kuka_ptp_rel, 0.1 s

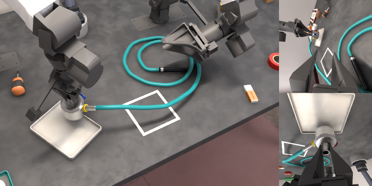R joints 28 19 88 80 71 -105, 355 -127 95, -24 25 -94, -75 -66 1, 19. L joints -9 16 117 73 23 -14, 289 182 117, -3 -94 -35, -24 35 -91, 40. Camera 913 -264 800, -55 33 -77, 45 89 6

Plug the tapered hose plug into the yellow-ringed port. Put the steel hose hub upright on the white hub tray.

R: PTP_REL {A1 -1.01, A2 -0.74, A3 1.26, A4 -0.83, A5 1.85, A6 -2.52}
R: GRIP(9.4)
